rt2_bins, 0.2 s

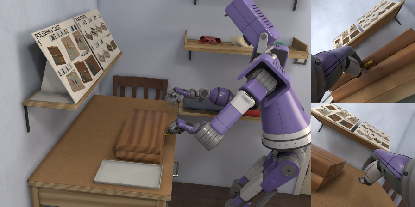R 568 -135 115, 63 37 -69, 67 20 72, 15, tips 15 26 124, 15 68 125, 7 44 75, -10 40 66. L 458 145 65, 73 23 -64, -62 -19 -76, 0, tips 15 -43 123, 17 -52 124, 7 -45 63, -10 -43 56. Base. Camera 15 1474 826, 34 -85 -39, -92 -39 5

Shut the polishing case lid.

0 128 128 128 128 128 128 214 128 128 128 128 128 128 128 128 128 128 128 128 128 127 126 128 128 128 255 128 128 128 128 128 128 128 128 128 128 128 128 128 128 128
